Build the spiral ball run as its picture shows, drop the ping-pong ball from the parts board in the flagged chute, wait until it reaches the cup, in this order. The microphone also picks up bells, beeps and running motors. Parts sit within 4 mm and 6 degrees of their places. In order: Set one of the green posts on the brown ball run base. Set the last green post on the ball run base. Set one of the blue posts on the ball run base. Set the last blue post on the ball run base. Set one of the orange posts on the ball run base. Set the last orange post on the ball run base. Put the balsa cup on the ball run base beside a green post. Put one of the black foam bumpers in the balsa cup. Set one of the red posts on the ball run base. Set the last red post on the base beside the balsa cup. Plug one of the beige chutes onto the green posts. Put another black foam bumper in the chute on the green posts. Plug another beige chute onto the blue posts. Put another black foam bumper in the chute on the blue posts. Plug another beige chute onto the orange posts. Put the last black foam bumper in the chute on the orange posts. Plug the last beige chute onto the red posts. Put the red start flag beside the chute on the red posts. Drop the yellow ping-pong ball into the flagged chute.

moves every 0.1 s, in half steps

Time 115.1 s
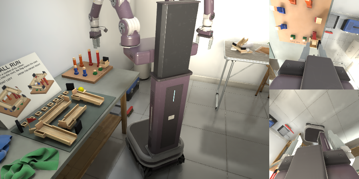C532 R632623603500600499570500428094e609501589 L424628616500600500538500593030e455519579

hold
L500500497
hold
hold
B497502500
B490508500
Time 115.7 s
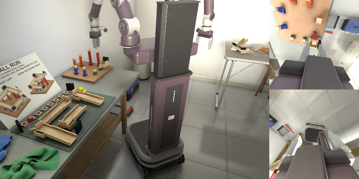C532 R632623602500600499570500428094e609501589 L424628616500600500538500593030e455519579

B480516500
B469525500
B460532500
B454537500
B451539501
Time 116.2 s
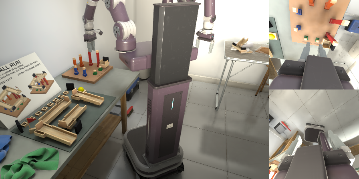C532 R625623578500600500570500428094e603501568 L417628591500600500538500593030e449519558

B450540501
B452538500
B457535500
B464529500
B473522500
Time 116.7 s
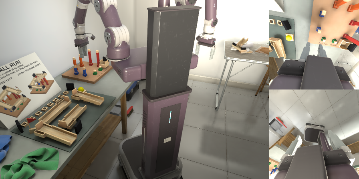C532 R617622550500600500570500428094e595501539 L409628563500600500538500593030e441519529

B483514500
hold
hold
hold
hold
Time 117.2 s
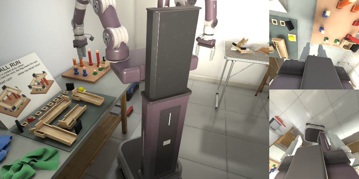C532 R616623548500600499570500428094e594501534 L409628561500600500538500593030e439519524

hold
L501492478500506500500
L503488462500514500500
L506500438500524500500
L508518417500532500500
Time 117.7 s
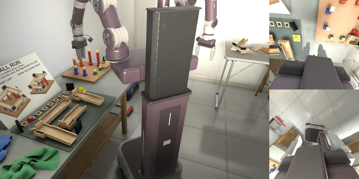C532 R616623548500600499570500428094e594501534 L409628551500600500549500587030e440516520

L509526405500536500500
L509528403498536499540
L509528403498536499540
L508528404500536500537
L509528405499536502500
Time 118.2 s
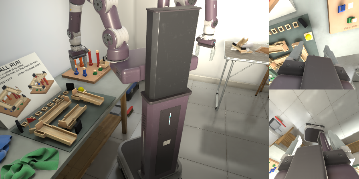C532 R616623547500600499570500428094e594501534 L411635526500600501575499566078e437514509

L509528403497536500500
L509528403497538500500
L508526404497536500500
L508526404497536500500
L509528403498536499500
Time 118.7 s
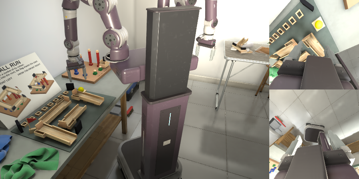C532 R616623547500600499570500428094e594501534 L413642501500600501593500538078e431516497

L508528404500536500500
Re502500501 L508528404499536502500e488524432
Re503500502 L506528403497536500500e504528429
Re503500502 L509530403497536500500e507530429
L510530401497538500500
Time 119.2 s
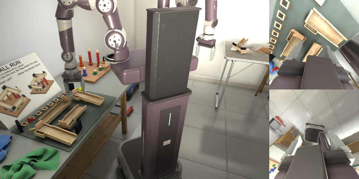C532 R616623547500600499570500428094e594501534 L416650476500600500600500505078e428523479

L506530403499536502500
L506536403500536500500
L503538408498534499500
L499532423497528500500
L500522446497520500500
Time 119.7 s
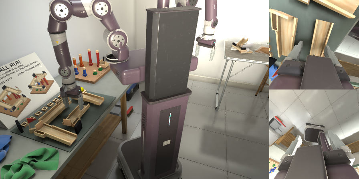C532 R616623547500600500570500428094e594501534 L418660455501600501597500476078e424532458

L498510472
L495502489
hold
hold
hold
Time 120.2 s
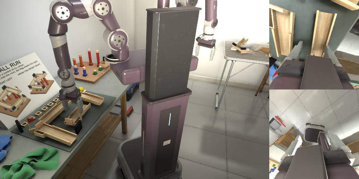C532 R616623547500600500570500428094e594501534 L417661452500600500596500474078e425534456

hold
hold
L499498502
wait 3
L512486511
L523478519500498500500
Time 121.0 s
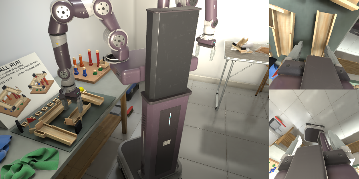C532 R616623547500600500570500428094e594501534 L418660453500600500597500474078e426533457

L531492525500496500500
L534512527500496500500
L523516519500496500500
hold
hold
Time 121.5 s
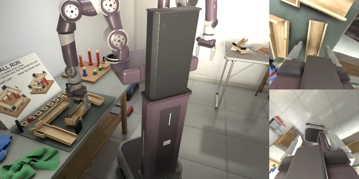C532 R616623547500600500570500428094e594501534 L424660458500600500597500477078e433533461

hold
L500516500
L498532499
L498538499
L499534502
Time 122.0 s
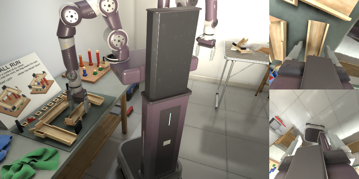C532 R616623547500600500570500428094e594501534 L424666457501600500597500477078e432539461

L499520502
hold
hold
L500498500500500500460
L500500500500500500460
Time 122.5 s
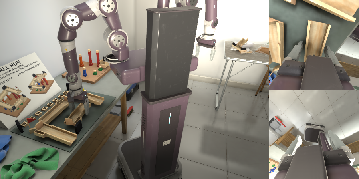C532 R616623547500600500570500428094e594501534 L424669458500600500597500477067e432541461

L500500500500500500460
L500500500500500500490
L500496500500500500490
L500474500500500500490
L499450504
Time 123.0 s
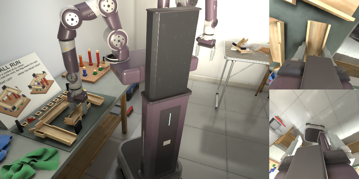C532 R616623547500600500570500428094e594501534 L424667457500600500597500477055e432540461

L501430526500502500500
L502426551
L503446581
L504472604503504500500
L503488616503506500500
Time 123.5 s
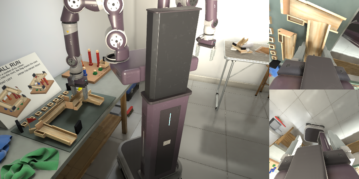C532 R616623547500600500570500428094e594501534 L424652473500600499597500475055e436525475

L503496616
L505500615503504500500
Re498500499 L508500615e468494595
Re497500498 L508500615502504501500e470494599
L507500614500504500500e495500592
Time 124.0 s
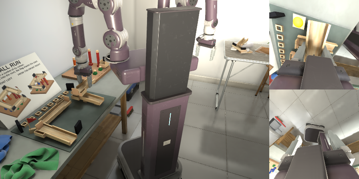C532 R616623547500600500570500428094e594501534 L425650503500600500596500472055e434523498

L503496616500506500500e522504578
L501492617e534504569
Re506496505 L504494617503504500500e529508563
L504496617503504500500
L503496618503504500500
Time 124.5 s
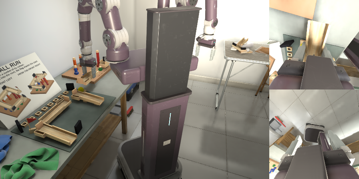C532 R616623547500600499570500428094e594501534 L425649532500600499595500468055e441525517

L501498617503504500500
L501498617503504500500
L501498614503504500500
L503498616503504500500
L501498614503504500500
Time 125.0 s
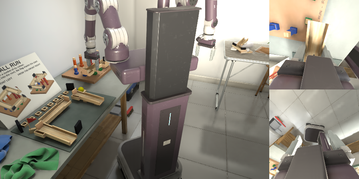C532 R616623548500600499570500428094e594501534 L426650562500600499594500465055e445532531

L501498614503504500500
L501498612503504500500
L501504590502504501500
L503510561
L501508533
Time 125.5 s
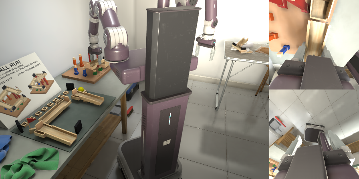C532 R616623548500600499570500428094e594501534 L426651587500600499593500462055e447543543

hold
hold
hold
hold
hold
L500500497
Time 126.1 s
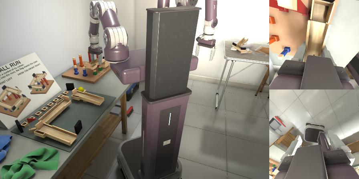C532 R616623548500600499570500428094e594501534 L426651589500600500592500462055e447544543

L501502496498500499500
L502506497
L502508497
L501510496
L500510497
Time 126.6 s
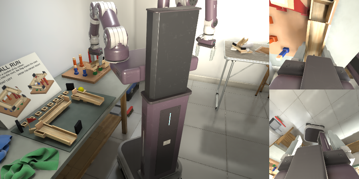C532 R616623548500600499570500428094e594501534 L427653588500600499592500462055e447546544

L498510499
L500510500
L498510499
L500510497
L500510497
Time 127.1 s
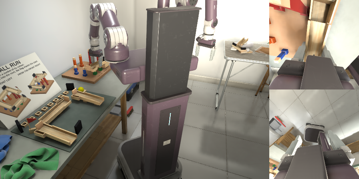C532 R616623548500600499570500428094e594501534 L427656588500600499592499462055e447548544

L498514499
L498512499
L498506499
L498502499
hold
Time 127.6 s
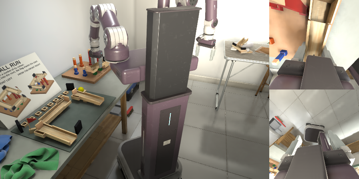C532 R616623548500600499570500428094e595501534 L427658588500600499592499462055e446550545

hold
L498500499
hold
hold
hold
L498498499
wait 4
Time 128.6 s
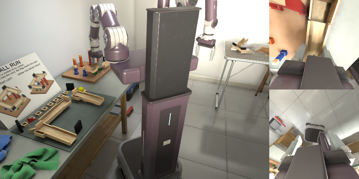C532 R616623548500600499570500428094e594501534 L427658588500600499592499462055e446550545

hold
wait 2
L500498497500500500515
L498500499
L498502499
hold
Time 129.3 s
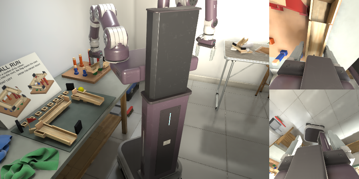C532 R616623548500600499570500428094e594501534 L426659588500600499592499462070e446550545

hold
L501480498
L501456496
L501436478
L501430451
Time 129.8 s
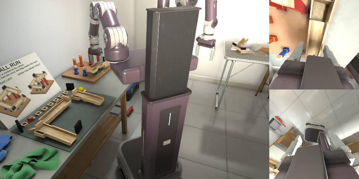C532 R616623548500600499570500428094e595501534 L427651587500600499592500462070e447543543

L502442422500498500500
L503462401500496500500
L503478391
L503486386498496499466
L503494384498496499500
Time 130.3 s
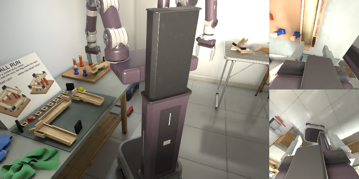C532 R616623548500600499570500428094e595501534 L427641563500600500593500464051e447526528

L502500385
L503506386498498499500
L503510386498496499500
L503514386
L503516386497496500500
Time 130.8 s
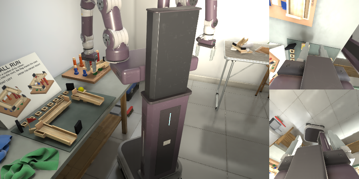C532 R616623548500600499570500428094e594501534 L427643534500600501594500467036e444520514

L503516386497496500500
L502514385498496499500
Re502500501 L502514385498496499500e481504434
Re503500502 L503516386499496502500e496510423
Re503500502 L503516386499496502500e503514421
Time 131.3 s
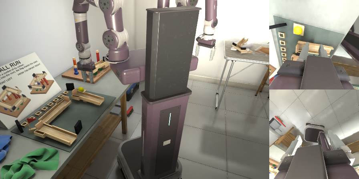C532 R616623547500600499570500428094e595501534 L428647505500600501595500470036e440521498

L503514386e489512420
Re498500499 L501514387498496499500
L502514388
L499512388498496499500
L497508384497496500500
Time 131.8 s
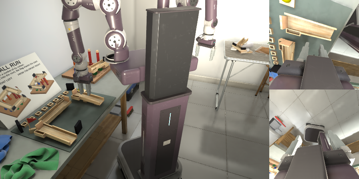C532 R616623547500600499570500428094e595501534 L429651476500600501596500473036e434524475

L500508384497496500500
L499508386497496500500
L496510386496496499500
L497510384496496499500
L500510384496496499500
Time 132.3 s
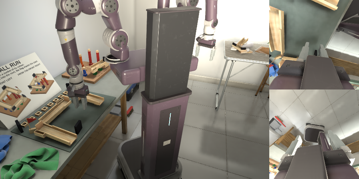C532 R616623547500600500570500428094e595501534 L429655447500600502597501476036e435528450

L501510387
L499510406496498499500
L499510430498496499500
L498506459
hold
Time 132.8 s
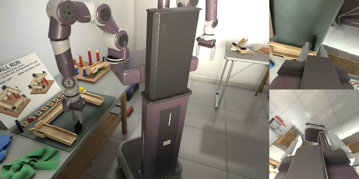C532 R616623547500600500570500428094e595501534 L430658426500600502598500479036e435531431

L496498495497500500500
hold
L500498500
hold
hold
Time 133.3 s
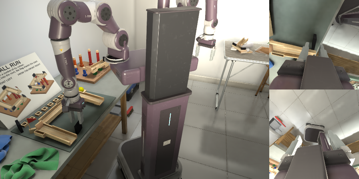C532 R616623547500600500570500428094e595501534 L429658426500600500598500479036e435531432

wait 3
L500498503
hold
hold
L499500502
hold
L499506502
L499520502
L499534502
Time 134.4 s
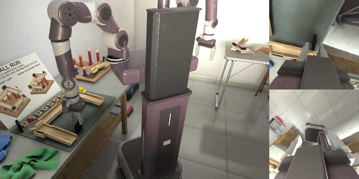C532 R616623547500600500570500428094e595501534 L429660426500600501598500479036e435533432

L499538502
L499532502
L499516502
hold
hold
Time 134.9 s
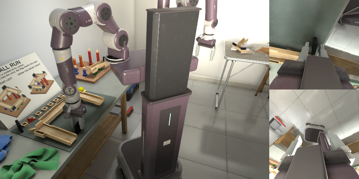C532 R616623547500600500570500428094e595501534 L429667426500600501598500479036e435539432

L500500503498500499464
hold
L500498500
hold
L499490502
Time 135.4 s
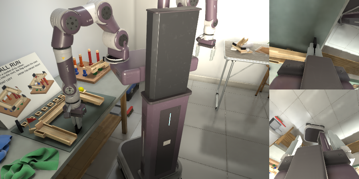C532 R616623547500600500570500428094e595501534 L429667426501600500598499479008e436540433

L499468502
L498448516
L500444552
L499454586502502501500
L498468608502504501500
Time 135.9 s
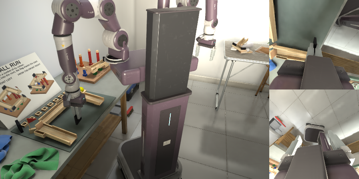C532 R616623547500600500570500428094e595501534 L429656435500600499598500478007e437528443

L500478616502504501500
L499482618503506500500
L501484617
L501484614503504500500
L501484617503504500500
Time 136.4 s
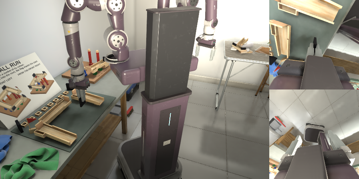C532 R616623547500600500570500428094e595501534 L428650464500600498597499475007e440523469

L501484617504506501500
L503484616
L501484614504504501500
L502486613503504500500
L502488613503504500500
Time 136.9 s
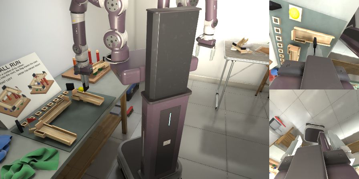C532 R616623547500600500570500428094e595501534 L427644494500600499596500471007e442518490

L504488614503506500500
L504486617
L501482617501504498500
L500480616501504498500
L498478615503504500500
